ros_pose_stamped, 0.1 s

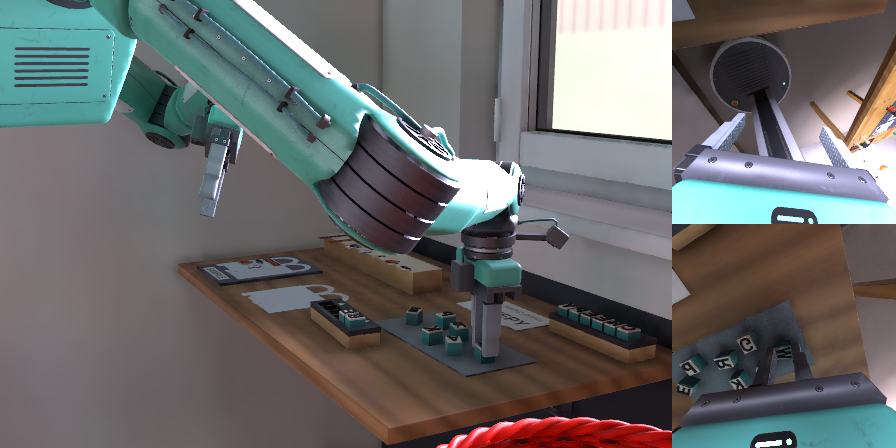R 533 -347 28, 1 1 -100, -36 -93 -1, 23. L 274 -56 208, -39 -21 -89, -38 -85 37, 110. Camera -212 -1104 393, 55 82 -19, 83 -56 -1
right_pose: {position: {x: 0.5327, y: -0.3465, z: 0.0277}, orientation: {x: -0.983, y: 0.185, z: -0.004, w: 0.006}}
right_gripper: {position: 0.0229}
left_pose: {position: {x: 0.2739, y: -0.0559, z: 0.2084}, orientation: {x: 0.946, y: -0.229, z: -0.171, w: 0.154}}
left_gripper: {position: 0.1100}

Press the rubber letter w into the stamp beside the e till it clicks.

right_pose: {position: {x: 0.5328, y: -0.3467, z: 0.0394}, orientation: {x: -0.983, y: 0.185, z: -0.005, w: 0.006}}
right_gripper: {position: 0.0000}
